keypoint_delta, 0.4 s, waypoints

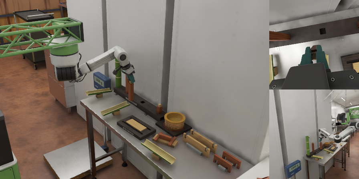R -13 831 1813, 32 92 23, 60 0 -80, 15. Camera 1048, 0 45 90, 100 -1 0

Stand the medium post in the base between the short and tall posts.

R560505506504501495495501507
